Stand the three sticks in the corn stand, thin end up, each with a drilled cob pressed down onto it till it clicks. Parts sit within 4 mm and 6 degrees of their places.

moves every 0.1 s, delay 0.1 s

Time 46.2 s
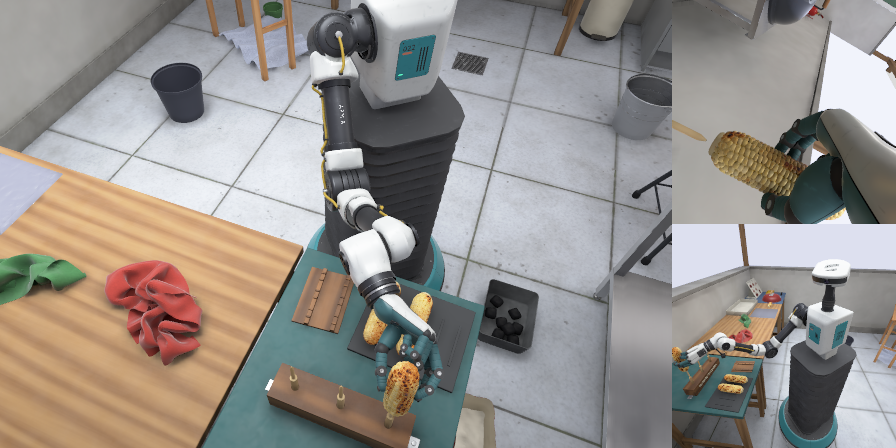C552 R523686309476522405597500476041t515518624i524574625m506574625r490543556l478541551e504706430

R500500502501500500500
R499502502501500501500
R499504502
R500504502
R501505502
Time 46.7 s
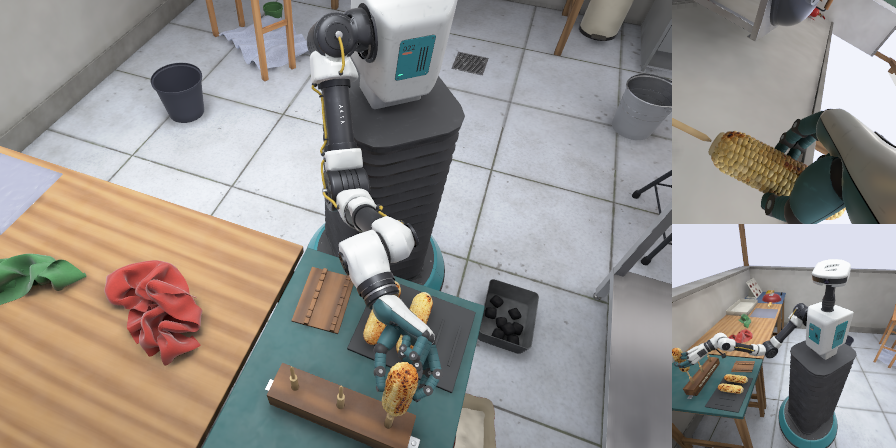C552 R522688309476523406597501476041t515518624i524574625m506574625r490543556l478541551e503707431

R501507501
R501510501
R501512501
R501514502
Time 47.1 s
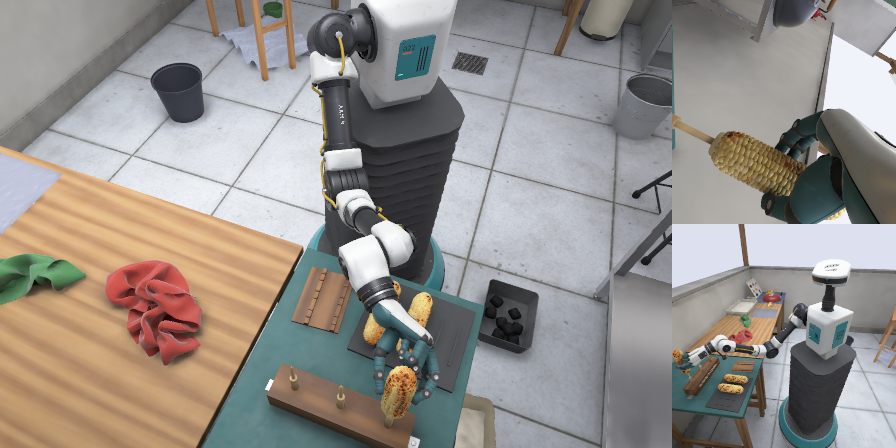C552 R522692309476523406597501476041t515518624i524574625m506574625r490543556l478541551e503708432

R501515502
R501514501
R501513501
R501510501
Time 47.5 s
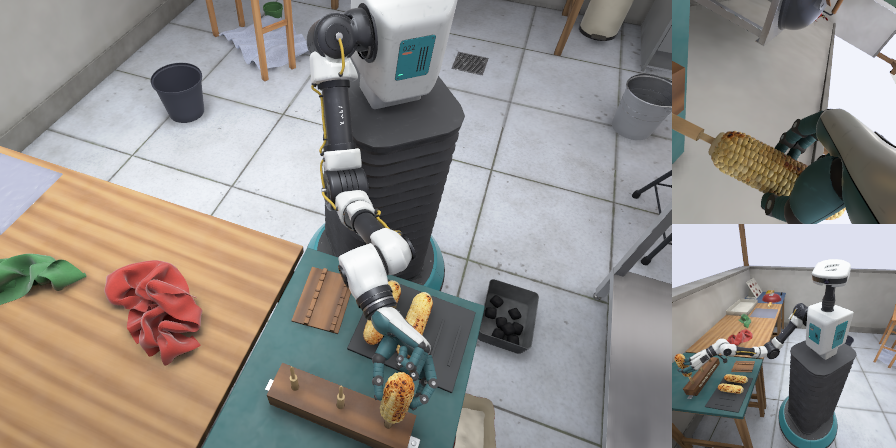C552 R522699309476523406597501476041t515518624i524574625m506574625r490543556l478541551e503710434

R501507502t502540486m500482493
R501505502
R501506502
hold
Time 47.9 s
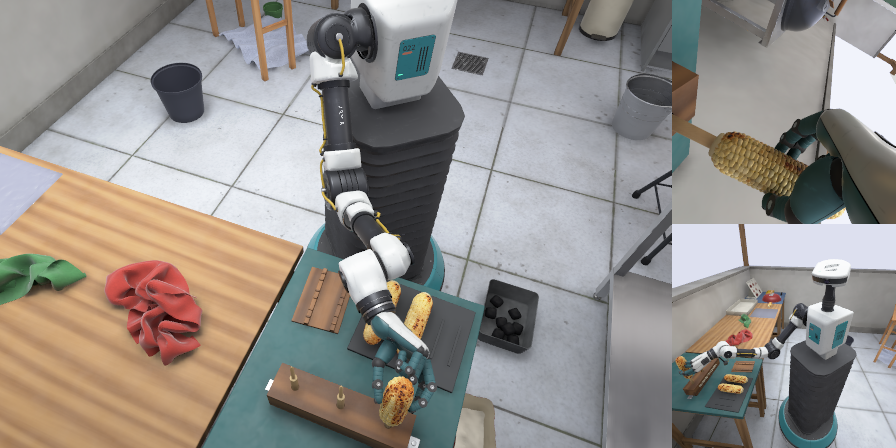C552 R522702309476522405597501476040t514518624i524574625m506574625r490543556l478541551e503710435

hold
R500500501
R499495501
R499490501
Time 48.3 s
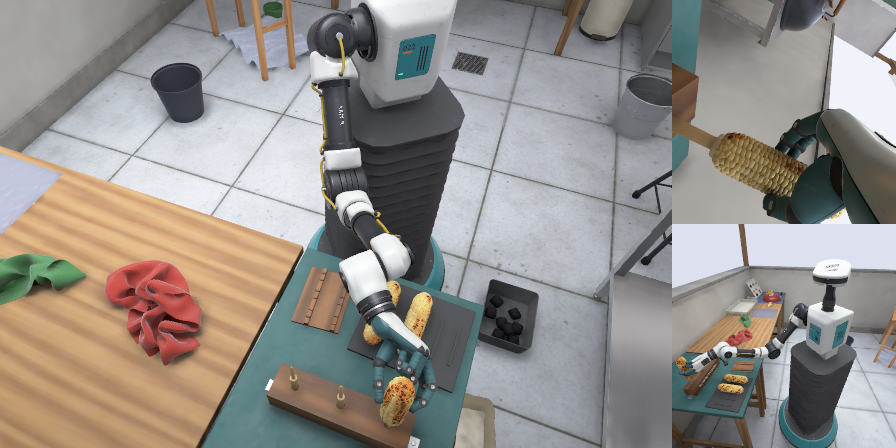C552 R523702309476523405597500476040t514518624i523574625m506574625r490543556l478541551e503710435

R500487501
R501487501
R501492502
hold
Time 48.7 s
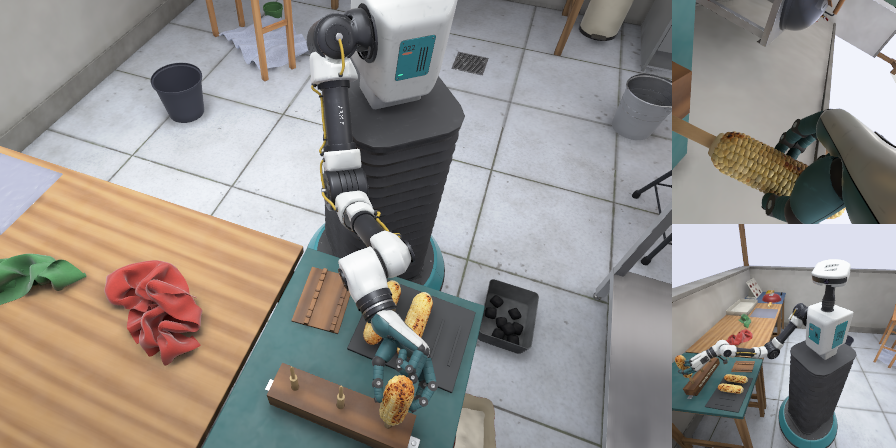C552 R522699308476523406597501476041t515518624i524574625m506574625r490543556l478541551e503710434

hold
R499503501500500502500
R498507501
R498507501500500502500
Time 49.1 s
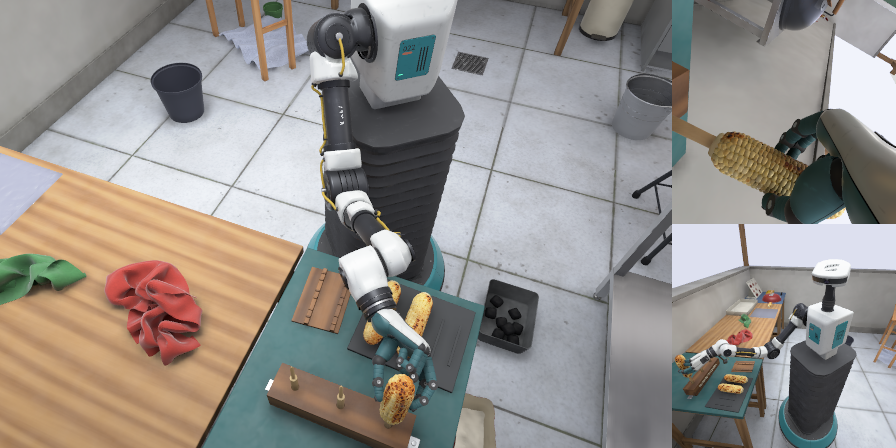C552 R522700308476523406597502476041t515518624i524574625m506574625r490543556l478541551e503710434

R499504501t502531491i498484496m500486496
Rt500511498i499494499m500495499
Rt500499500i500501500m500501500
Rt499497500i501503500m500503500
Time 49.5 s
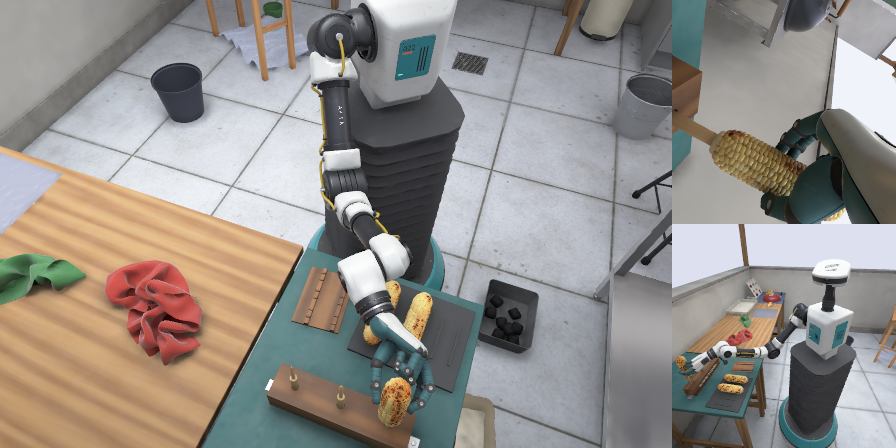C552 R522702308476522406597503476042t516517624i523575625m506574625r490543556l478541551e502710434

Rt500497500m500503500
hold
Rt500499500
Rm500499500
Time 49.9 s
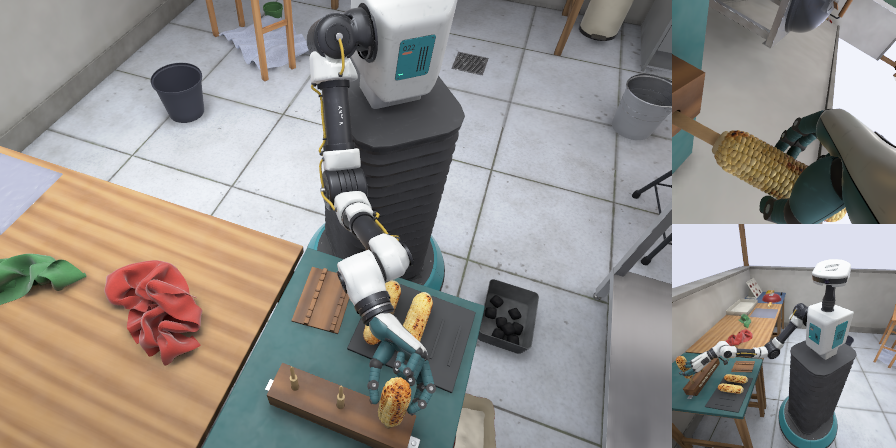C552 R521702308476523406597503476048t516514624i524577625m506577625r490543556l478541551e502710434

Rt500498500i500502500m500500499
hold
Rt500493500i500507500m500507500r500499502l500499501
Rt500495500i500505500r501497503l501497503
Rt499497500r500499505l501498505
Rt499500500r500499503
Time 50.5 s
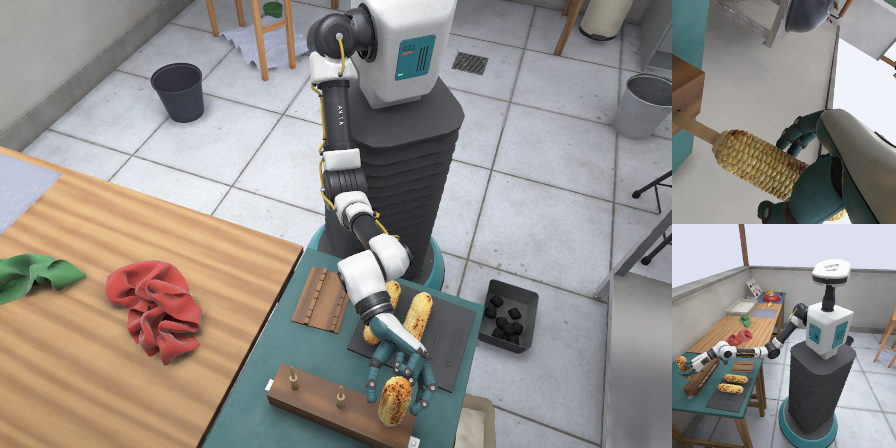C552 R521702308476523406597503476060t516508624i524583626m506583625r490541558l478539553e502710434

Rt500501500r499501505
Rt500501500r500499505l500501503
Rr500499505
Rl500500502
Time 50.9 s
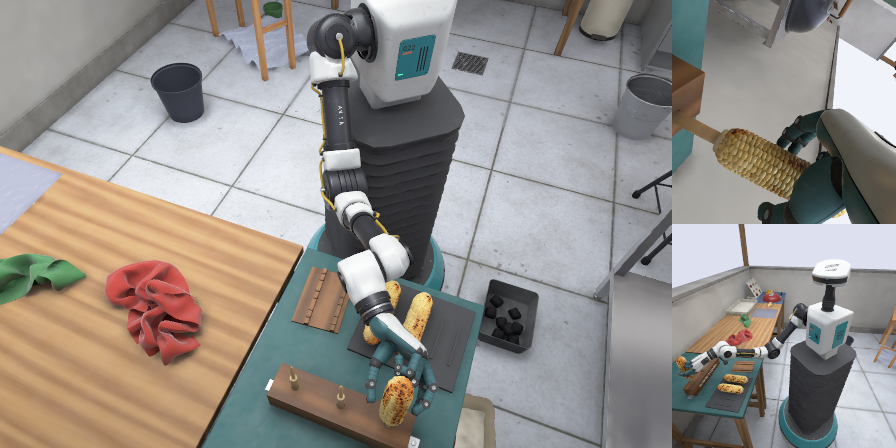C552 R521702308476523406597503476059t515509624i524584625m506584625r490541564l479539557e502710434

Rl500500502
hold
R502498503l501500501
R504496513
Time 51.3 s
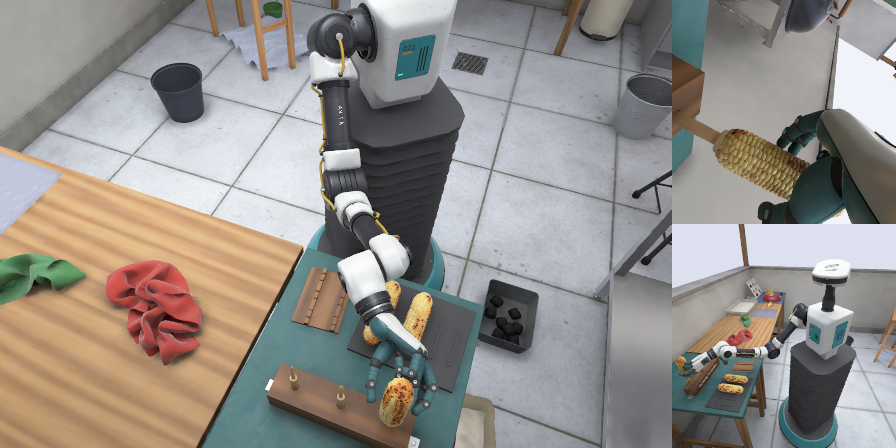C552 R522702309476523406597503476059t515509624i524584625m506584625r490540566l478540559e502710435

R507495525501500499500t500501500
R512496538506501498500t500507500i499497500m500497500r500500499l500500499
R515498545512502496500t500501500i499500500m500500501r500501500l500499500
R517501546519502493500t500508500i500496500m500496500r500500499l500500499
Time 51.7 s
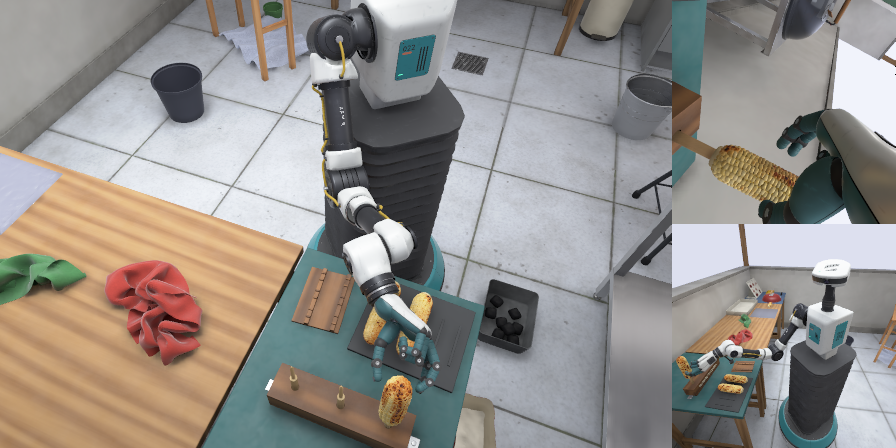C552 R526702322476531408597502475054t515513624i523582626m506582625r490540566l479539559e506716443

R517503543525503490500t500499500i500499500m500499500r500500501l500500501
R516505539529503489500
R515507535531503489500i500501500m500501500
R514508532531503489500
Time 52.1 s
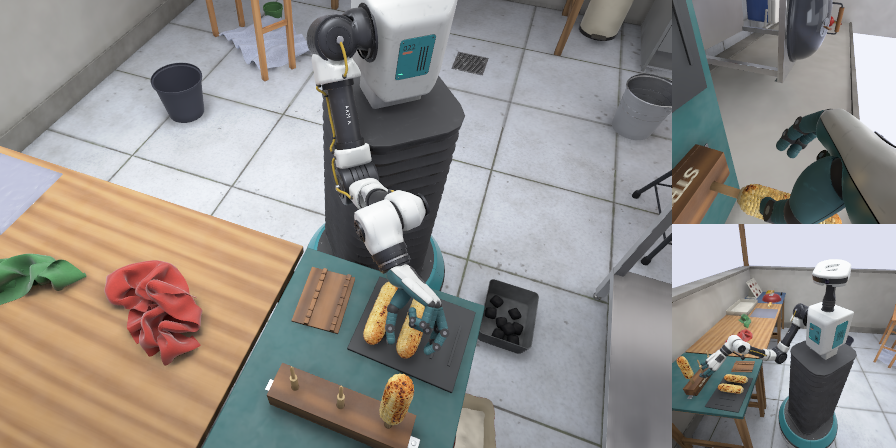C552 R532706339480566427596499472053t515513624i523581626m506581625r490540567l478539560e512715444

R513509530531504489500r500500499
R512510528532504489500
R511511525532503489500
R510512522531503489500
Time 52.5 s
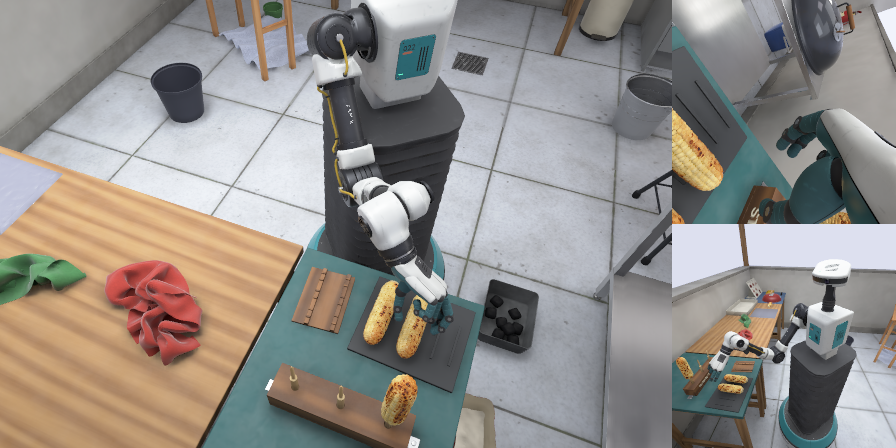C552 R537712352489592463594498466054t515512624i524581626m506581625r490540566l478539560e512712438

R509513520531503489500
R507514516530503489500
R506515512529503489500
R504516508523503491500
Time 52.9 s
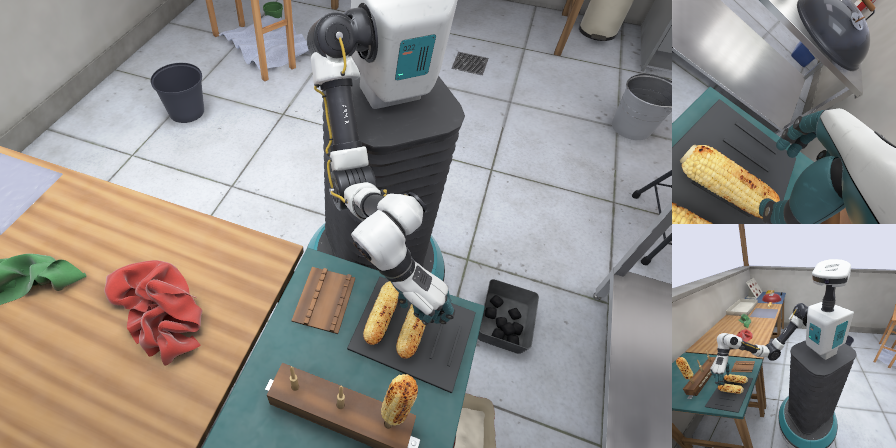C552 R541719360503600506592499461054t515512624i524581626m506581625r490540566l478539560e506708433

R502515505516502494500
R501509503508501497500
hold
hold
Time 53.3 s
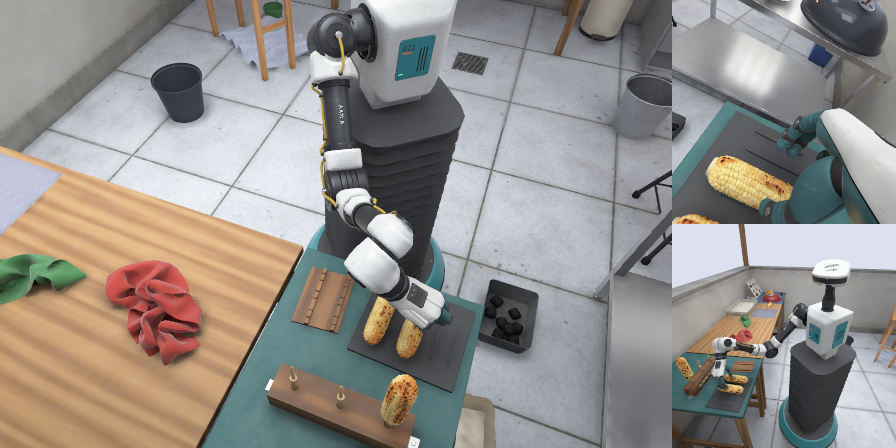C552 R541723361509597521591501459054t515512624i524581626m506581625r490540566l478539560e503707431

R500511501
R499525501
R499531501500501500500
R500526501t500505500i500495500m500495500
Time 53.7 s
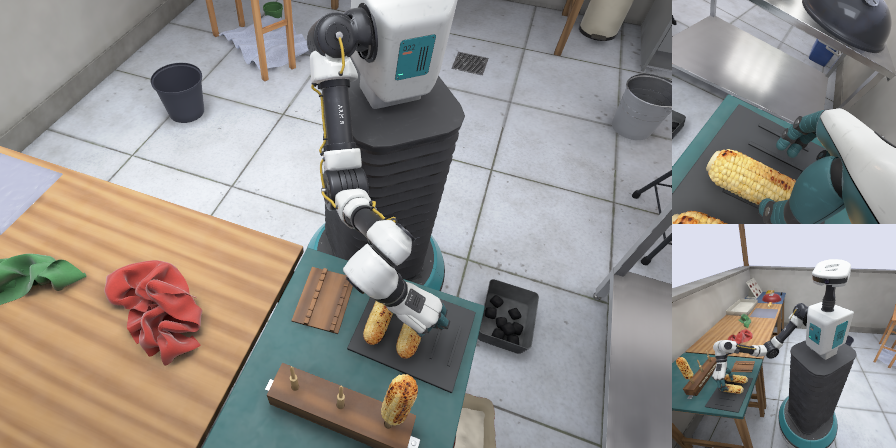C552 R541732361509597521591501459054t515512624i524581626m506581625r490540566l478539560e502709433

R500522502
R501518502t500505500i500495500m500495500
R501510501t500504500i500495500m500495500
Rt500499500i500495500m500495500
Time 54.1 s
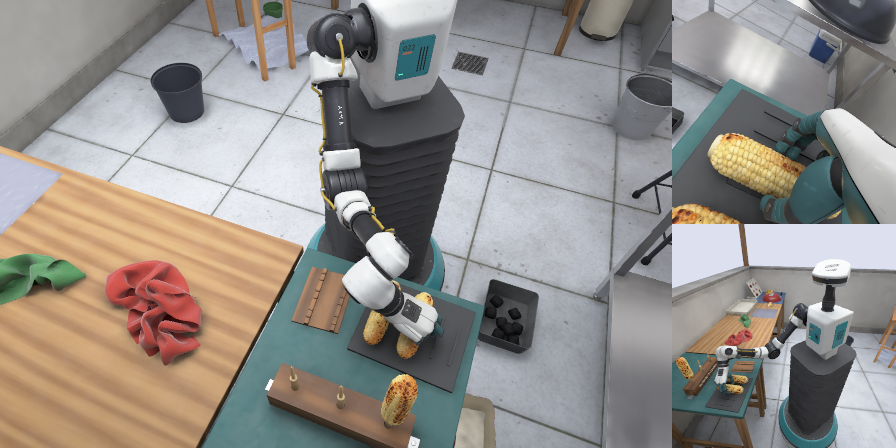C552 R541739361509597521591500459045t515516625i524576626m506576625r490540566l478539560e502711435

Rt499500500i500499500m500499500
Rt501515498i499494499m500494498r500500499l500500499
Rt502531492i499487497m500488496r500500497l501500497
Rt504541487i498481495m499482494
Rm499482494r500500497l501501497
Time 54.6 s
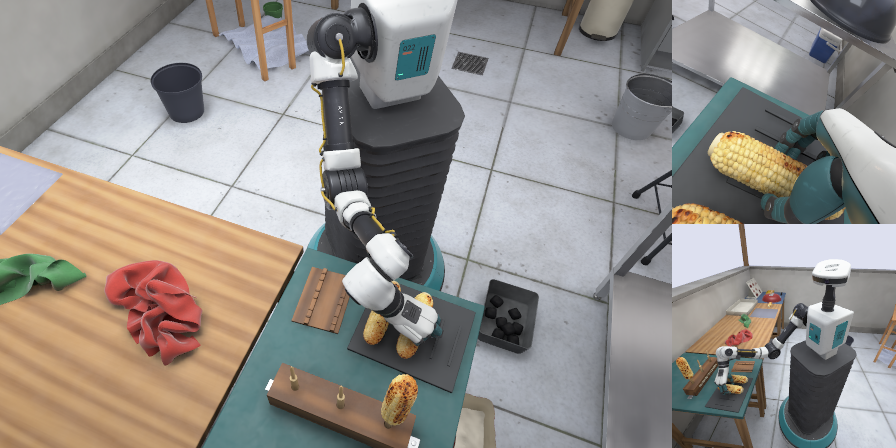C552 R541740361509597521591500459041t515518624i524574625m507574625r490540564l479539558e502711435

Rt504540486i498479494m499480493r500500497l501500498
Rl500500498
Rr500500497l500500498
R501496501
R500487501t503540486r500501497l500501498
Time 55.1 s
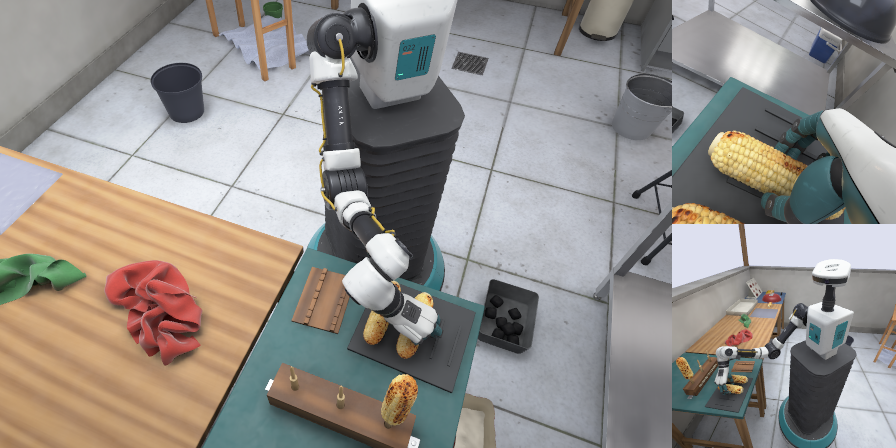C552 R541740361509597521591500459041t515518624i524574625m506574625r490540560l479540555e502711435

R500474500
R496459497496499501500
R493450494492498502500r500501498l500501498
R487448489486498504500
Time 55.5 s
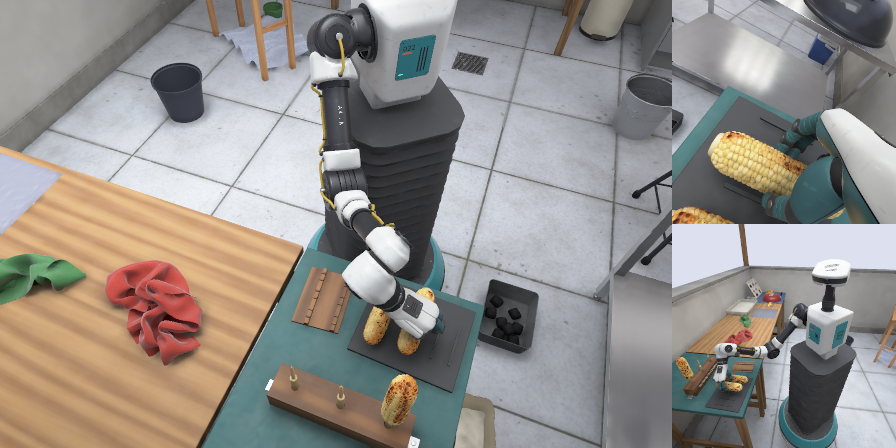C552 R540729360508598517591500459041t515518624i524574625m506574625r490541558l478541553e502708432

R483451486481497505500
R479456482478496506500t504540486r499502499
R477459480476496507500
R475463478474496508500
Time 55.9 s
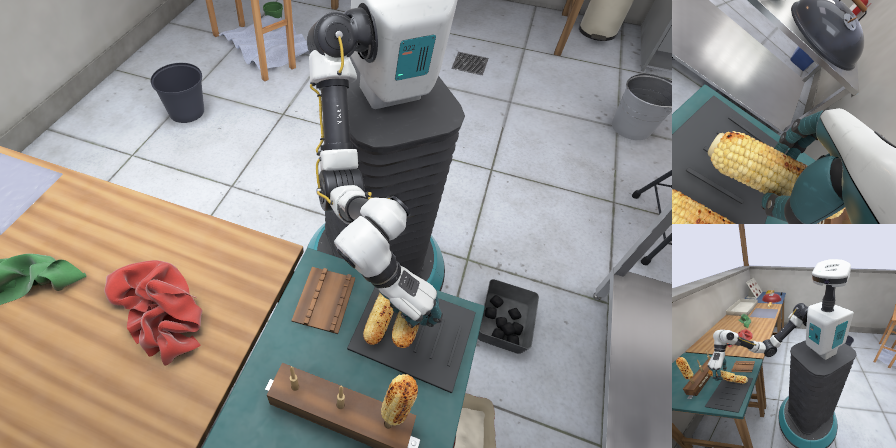C552 R532710352501600490593496464041t515518624i524574625m506574625r490542556l478542551e499705428

R474466477473496508500
R473468476473496508500
R473471476473495508500
R473474476471495508500
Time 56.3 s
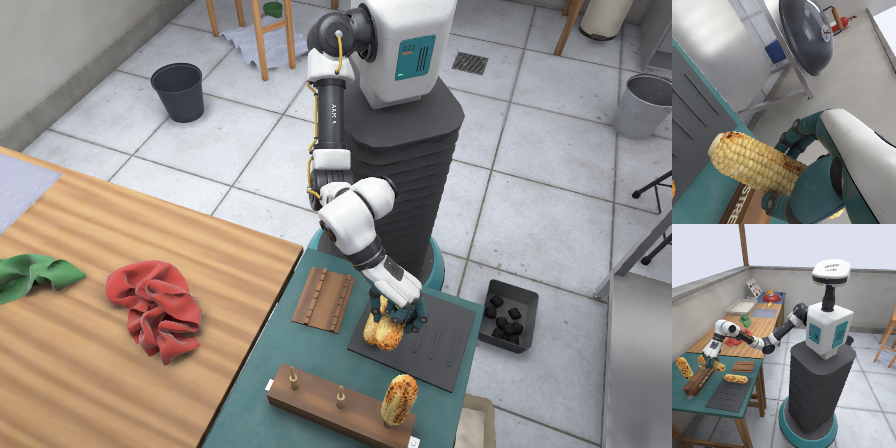C552 R520696341492588454596494472041t515518624i524574625m506574625r490543556l478542551e492704427

R473478476471496508500
R473481475470496508500
R474484475470495509500
R477489477470495509500
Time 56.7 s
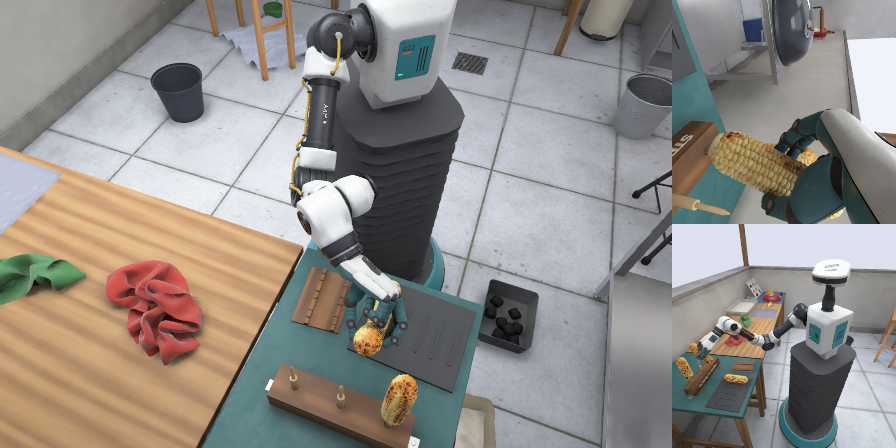C552 R509687328488561422598495481041t515518624i524574625m506574625r490543556l478542551e480705431

R480494479471495508500
R484500483477496506500
R490503487483498504500
R496503493491499502500
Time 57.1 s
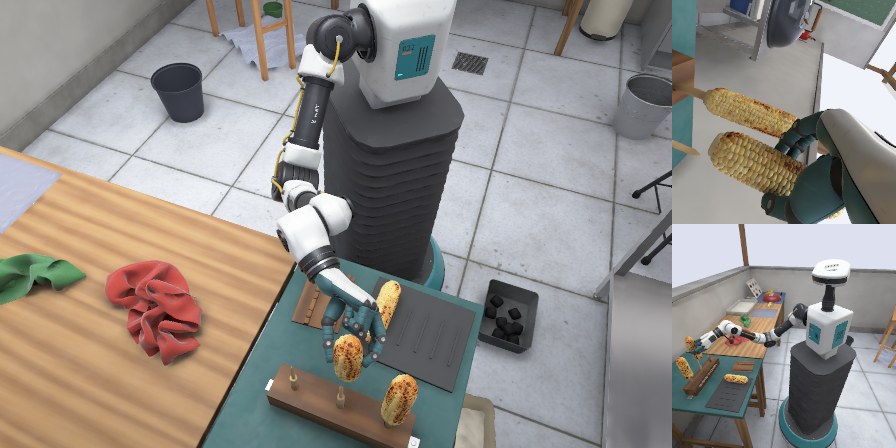C552 R501685319489528405599499488041t515518624i524574625m506574625r490543556l478542551e472707436

hold
R501497502499500501500
hold
R501498502
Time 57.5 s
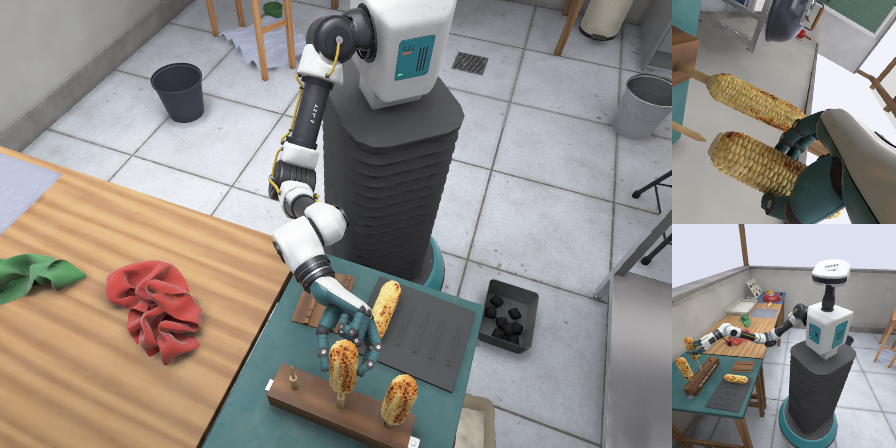C552 R500686317489523403599500488040t515518624i524574625m506574625r490543556l478542551e472708436

hold
R500500501
R499502502500500499500
R499504502
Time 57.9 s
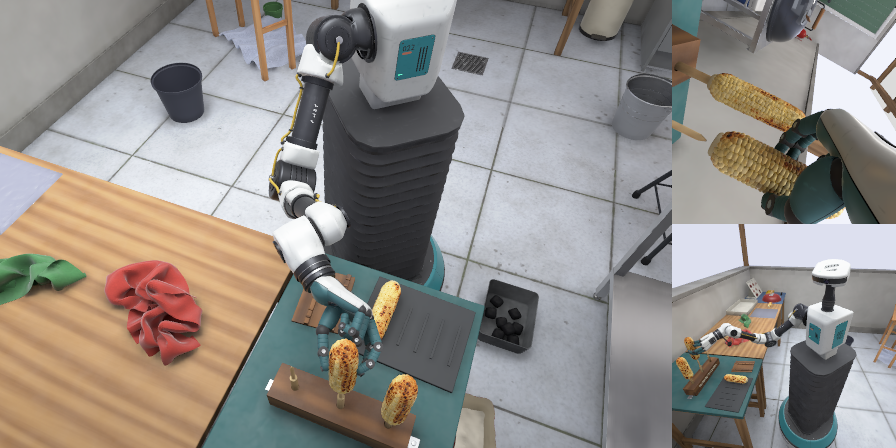C552 R500686317489523403599500488040t515518624i524574625m506574625r490543556l478542551e472708437

R499504502
R500505501
R501507501
R502510502
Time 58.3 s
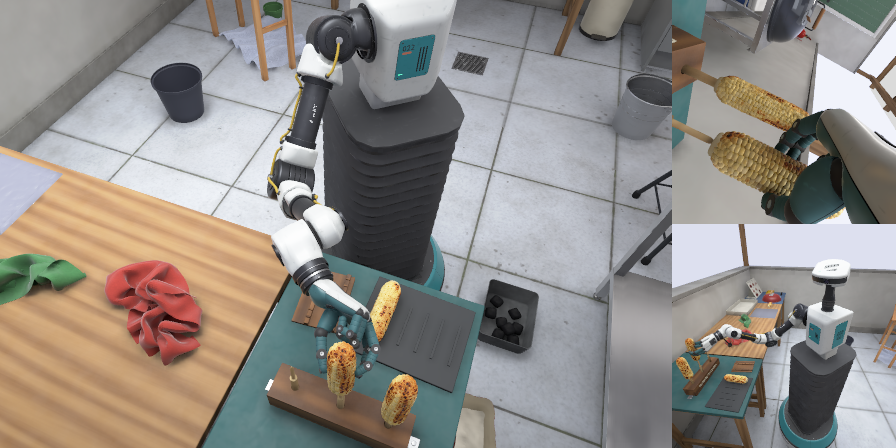C552 R500689317489523403599500488041t515518624i524574625m506574625r490543556l478542551e471709438

R501512502
R501515502
R501515501
R501514501
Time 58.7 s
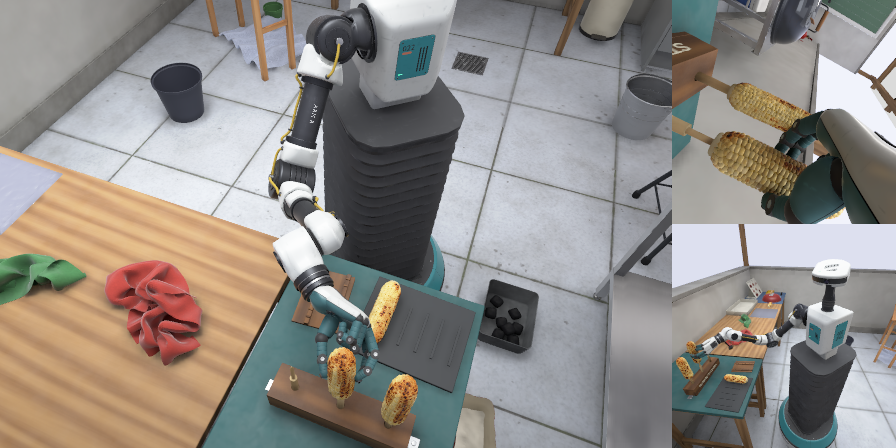C552 R500696318489523403599500488041t515518624i524574625m506574625r490543556l478542551e472711440

R501512501
R501510502
R501507502
R501505502
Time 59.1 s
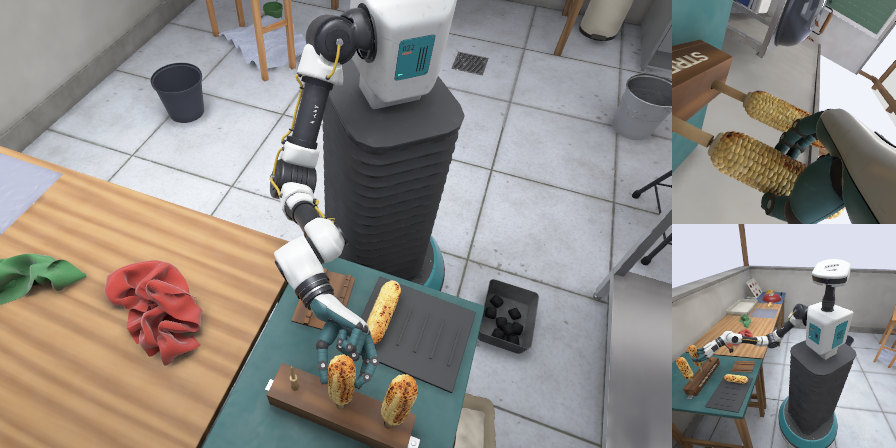C552 R500701317489523403599499488040t515518624i524574625m506574625r490543556l478542551e472712441

R501506501
hold
R500504501
R500500501t507540486
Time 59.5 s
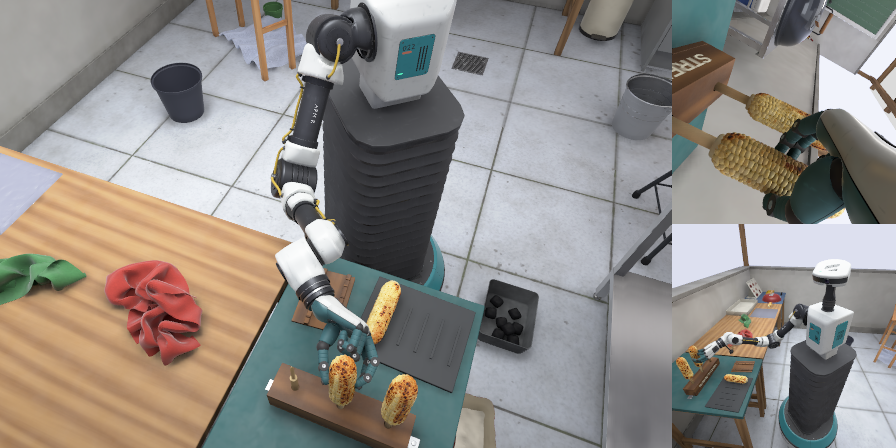C552 R500702318489522403599499488040t514518624i523574625m506574625r490543556l478542551e472712442

R500496501
R500491501
R500487501
R501487502
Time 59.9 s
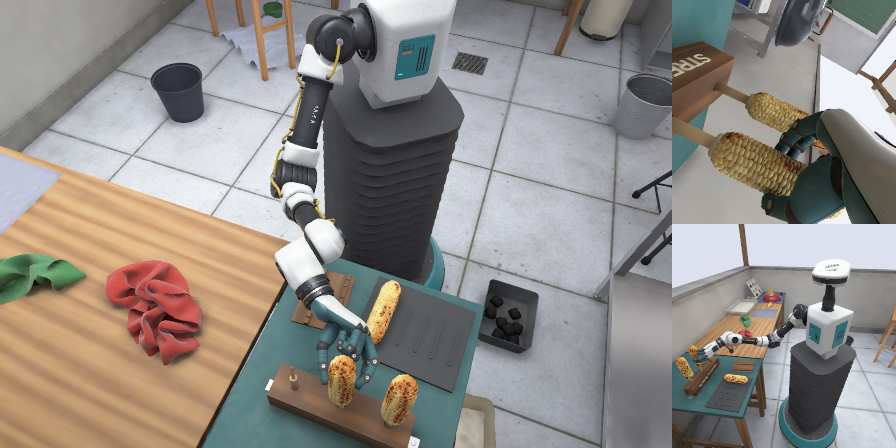C552 R500701317489523403599500488041t516518624i524574625m506574625r490543556l478542551e472711441

hold
hold
hold
R500502500500500502500
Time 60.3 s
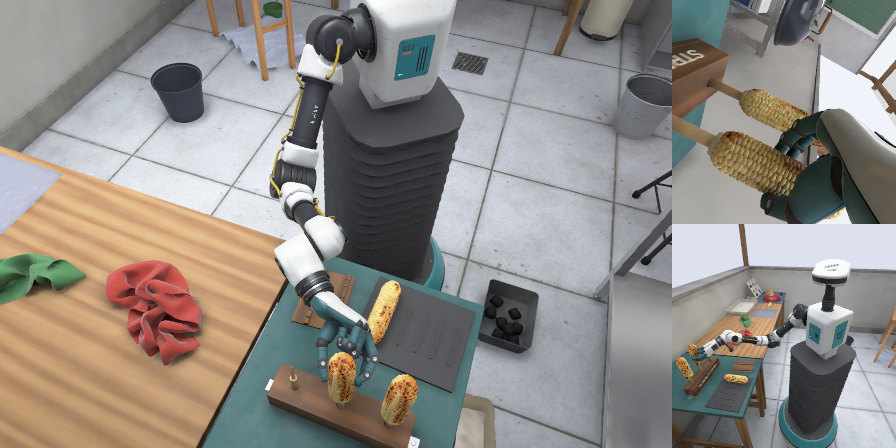C552 R500699318489523403599500488041t516518624i524574625m507574625r490543556l478542551e472711441

R499505500501500504500
R500506501
R500503501t501531491i498484497m499486496
Rt500511498i499495499m500495499
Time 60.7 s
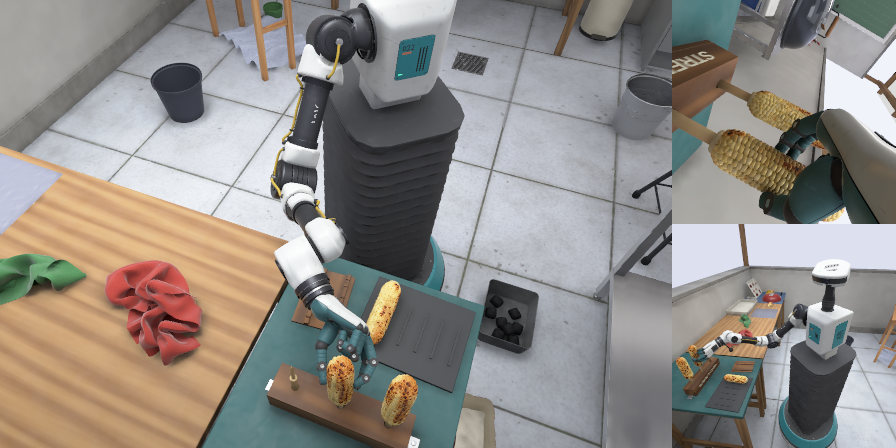C552 R500701317488523403599503488040t518518625i524574625m506573625r490543556l478542551e473711441

R500500502t500499500i500501500m500501500
Rt500497500i501503500m500503500
Rt500497500m500503500
hold
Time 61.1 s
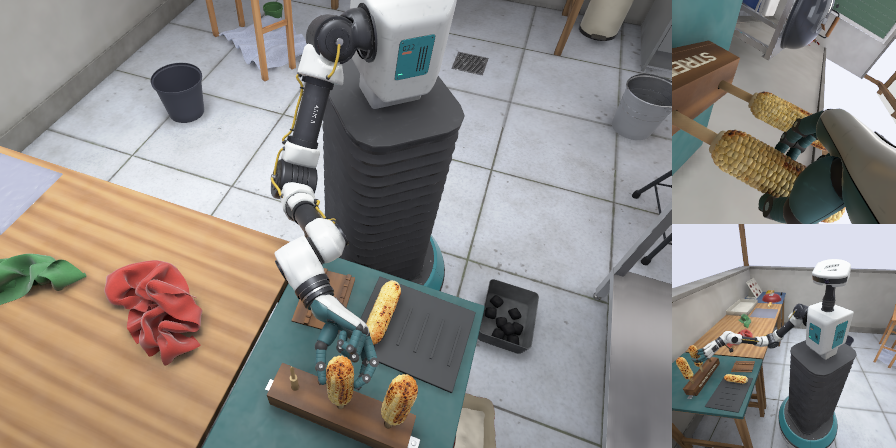C552 R499702317488523403599503488046t517515625i524576625m506576625r490543556l478542551e472712441

Rt500499500i500501500m501500500
Rt499500500i500499500m500499500r500499502l500500502
Ri500501500m500501500r500498506l500499503
Rt498501500r500499504
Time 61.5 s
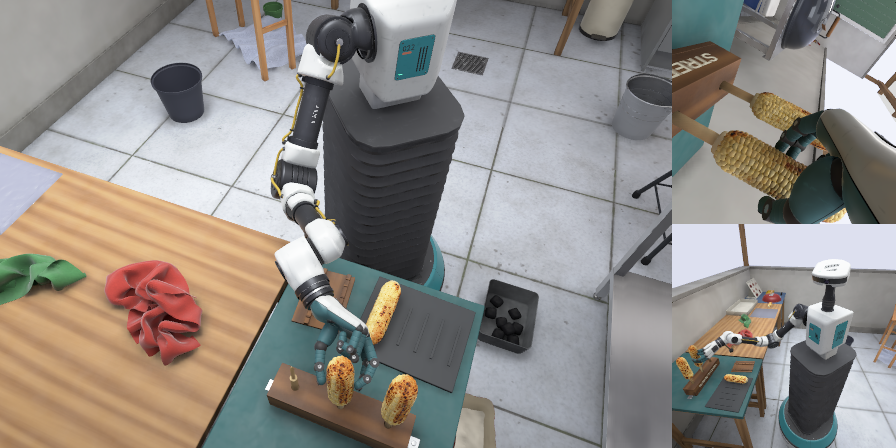C552 R499702317488523404599503488048t516514625i524577625m506576625r490542558l478541553e472712441

R501498501t499496500i500507500m500507500r500499503l501498505
Rm500507500r500498504
Rl500500503
Rl500500502
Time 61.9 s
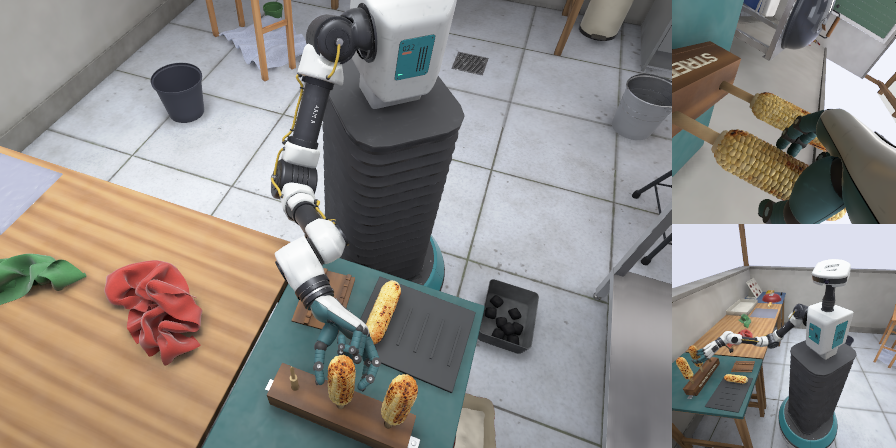C552 R499702317488523404599503488058t515510625i524583625m506583625r490539563l478540558e473712441

Rr500500502
hold
Rr500501501l501500501
Rr500501501
hold
R501497503
R503496513
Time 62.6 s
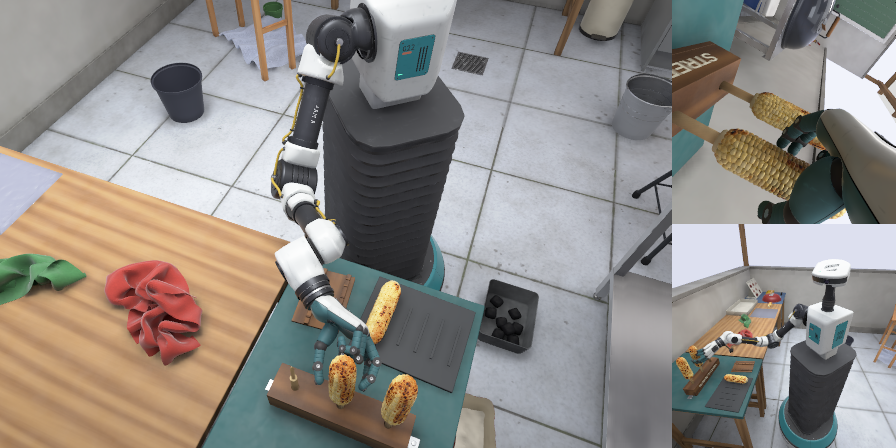C552 R500702317488523404599503488059t515510624i524584625m506584625r490540566l479540559e472712441

R505495525501500500500t500501500i499500500
R510496538506501499500t500506500i499497500m500497500r500500499l500500499
R515498546512502497500t500501500i500499500m500499500r501500500l500499500
R519501546520504494500t500507500i500496500m500496500r500500499l500500499
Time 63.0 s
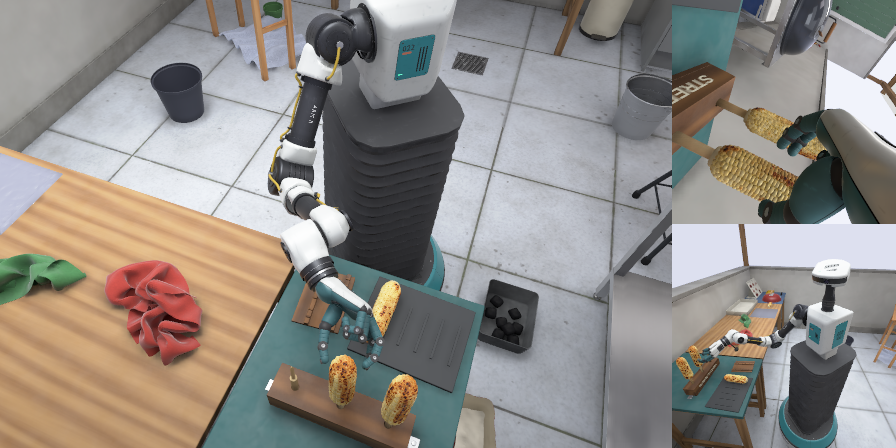C552 R503701331487531406599502487054t515513625i523582625m506582625r490540565l479539559e470716449

R521504542526505492500t500499500i501500500m500499500r500500501l500500501
R521506537529505491500
R521508534531505491500i500501500m500501500
R520508531532506491500
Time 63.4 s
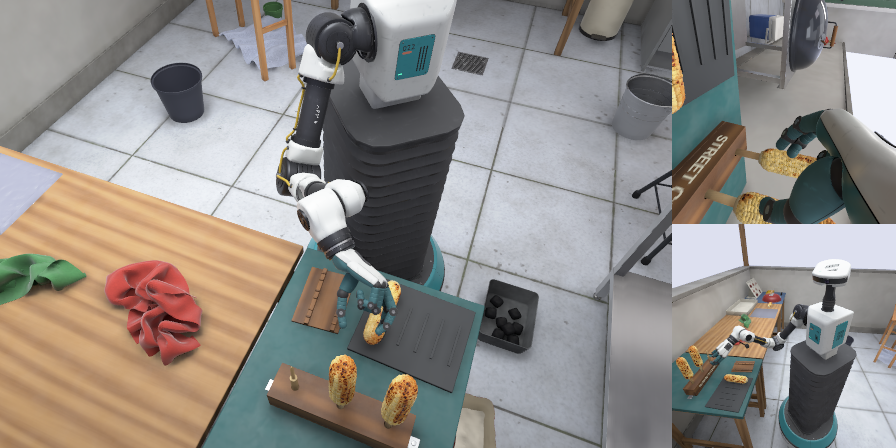C552 R511706348487566426598497480054t515513625i524582625m506581625r490540566l478539560e476718448

R519509529532506491500
R518510526531505491500
R517511524531505490500
R515512521531506490500
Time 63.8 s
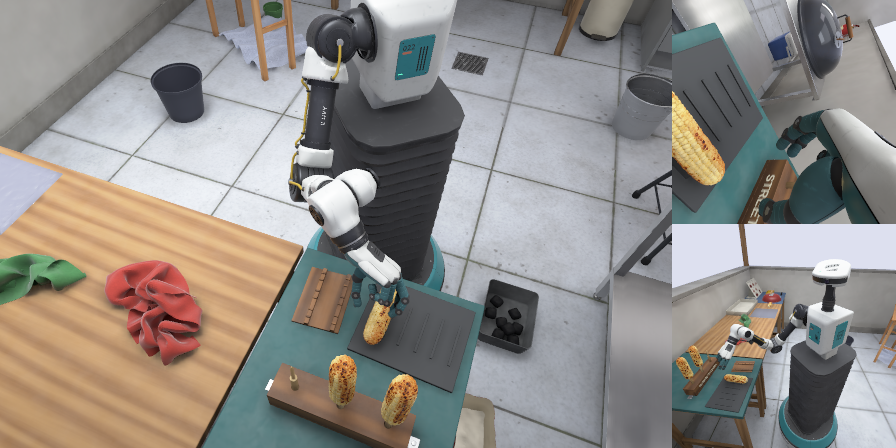C552 R518712360493592462596495471054t515512625i524582625m506582625r490540566l478539560e483716443

R513513519532506491500
R512515516531505491500
R510515512529505491500
R506516507524504493500
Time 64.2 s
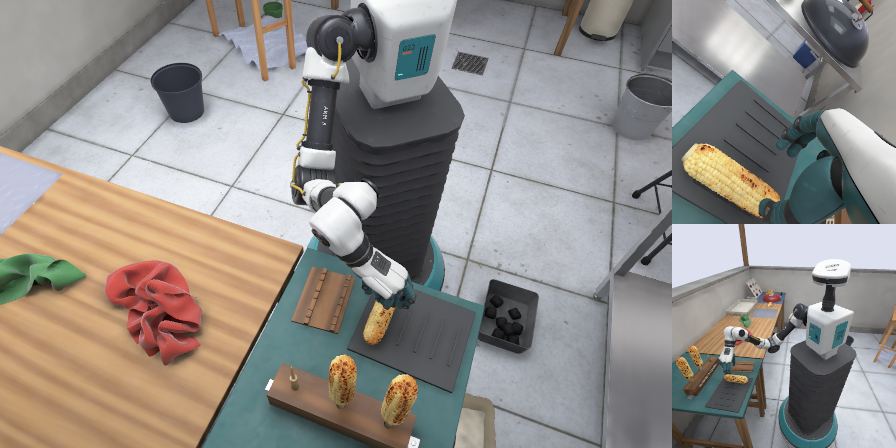C552 R523719368504600505592498462054t515512625i524582625m506582625r490540566l478539560e484712438

R503514504516503495500
R501509502508502497500
hold
hold
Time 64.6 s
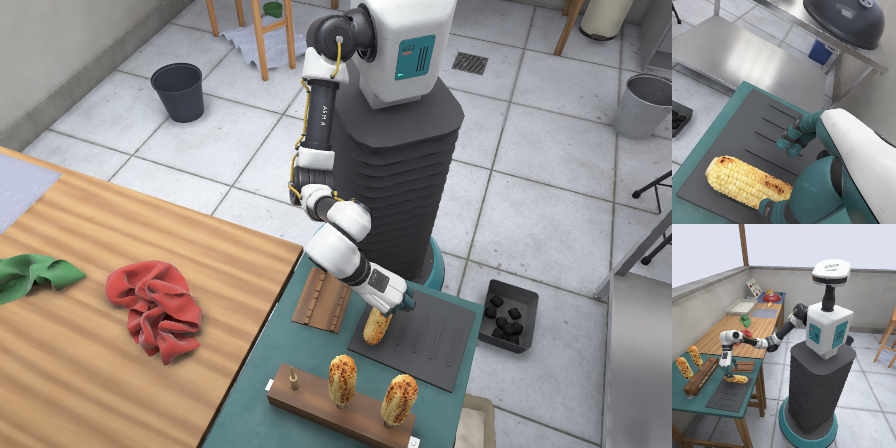C552 R524723369509597521591500459054t515512625i524582625m506582625r490540566l478539560e483711437

hold
R501512501500500500500
R500525501
R500529502
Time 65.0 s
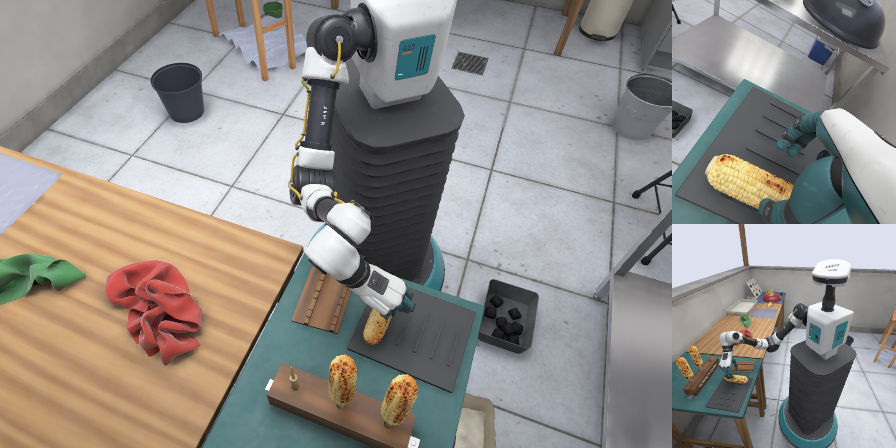C552 R524728369509597521591500459054t515512625i524582625m506582625r490540566l478539560e483713438

R500525502t500505500i500495500m500495500
R500522501
R500519501t500505500i500495500m500495500
R501510501t500504500i500495500m500495500
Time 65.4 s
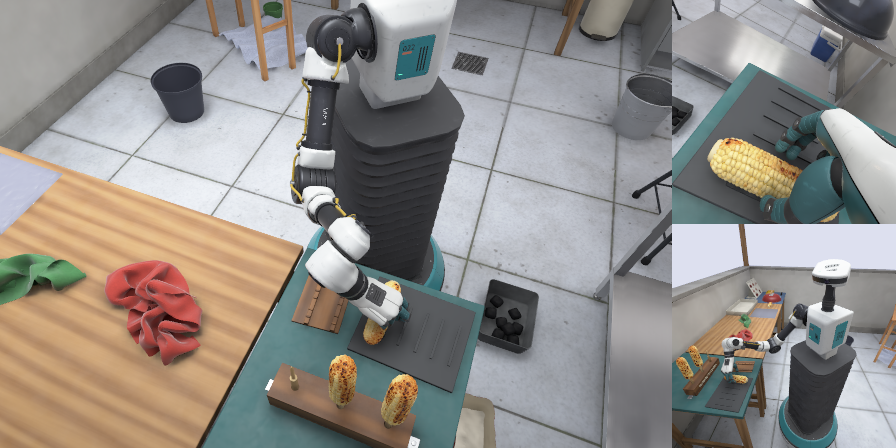C552 R524738369509597521591500459046t516516625i524577625m506577625r490540566l478539560e484715441

R501503501t499499500i500495500m500495500
R501499501i500499500m500498500
Rt500515497i499494499m500494498r500500498l500500499
Rt502531492i499487497m499488496r500500497l501500497
Rt504542486i498481495m499483493
